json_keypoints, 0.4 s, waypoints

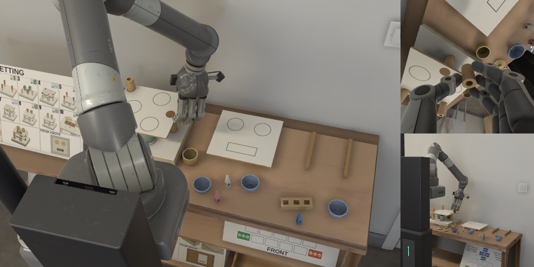R 520 38 204, -14 24 -96, -87 -50 0, 24, tips 0 -22 175, 30 16 176, 0 26 179, -30 16 176. Camera -404 -336 1302, 60 21 -77, 25 -97 -7
{"arm": {"points": [536.5, 9.4, 319.3, 539.1, 49.0, 203.9, 500.8, 26.8, 203.9], "thumb": [0.0, -21.8, 174.7], "index": [30.3, 15.9, 176.2], "middle": [0.0, 25.8, 178.7], "ring": [-30.3, 15.6, 176.2]}}

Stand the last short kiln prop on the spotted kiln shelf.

{"arm": {"points": [572.2, 64.9, 326.6, 568.8, 101.5, 211.4, 543.1, 86.6, 211.3], "thumb": [0.0, -14.7, 171.8], "index": [30.3, 15.8, 176.3], "middle": [0.0, 13.0, 174.7], "ring": [-30.3, 15.4, 176.2]}}
